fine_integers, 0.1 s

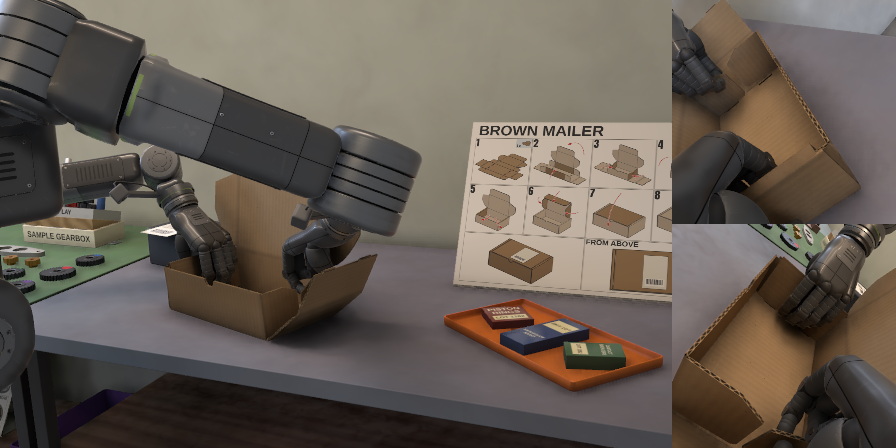R 469 -92 40, 4 9 -100, 4 99 9, 0, tips 16 34 107, 20 48 107, 7 45 62, -10 43 56, -21 41 51. L 437 129 23, 0 0 -100, -1 100 0, 13, tips 16 -35 123, 21 -63 125, 4 -63 125, -12 -63 121, -28 -62 109. Base. Camera -356 -944 427, 71 67 -22, 68 -73 -4
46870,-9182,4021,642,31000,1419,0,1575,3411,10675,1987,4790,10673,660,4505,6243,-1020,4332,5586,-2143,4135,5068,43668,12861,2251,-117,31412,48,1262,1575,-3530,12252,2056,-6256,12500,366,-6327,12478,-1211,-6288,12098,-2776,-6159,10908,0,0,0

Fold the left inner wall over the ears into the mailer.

46477,-9224,3101,655,31277,1352,38,1979,4776,9671,2374,3093,9182,648,4458,6285,-1043,4356,5546,-2202,4121,5158,43668,12902,2363,-146,31395,-19,53,1894,-6327,10954,2028,-4175,11619,443,-5302,12023,-1165,-5748,11926,-2763,-6101,10899,-1,16,2
